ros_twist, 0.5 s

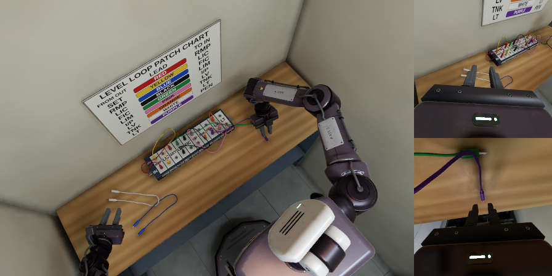R 461 -323 55, -42 6 -90, -14 -99 0, 22. L 495 380 240, 69 -48 -53, -57 -82 1, 29. Base. Camera 140 148 1319, 34 -17 -93, -57 -82 -5

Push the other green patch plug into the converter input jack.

right_twist: {linear: {x: 0.000, y: 0.000, z: -0.081}, angular: {x: 0.00, y: 0.01, z: 0.04}}
right_gripper: {position: 0.022}
left_twist: {linear: {x: -0.001, y: 0.001, z: 0.000}, angular: {x: 0.00, y: 0.00, z: 0.00}}
left_gripper: {position: 0.029}
cmd_vel: {linear: {x: 0.000, y: 0.000}, angular: {z: 0.000}}
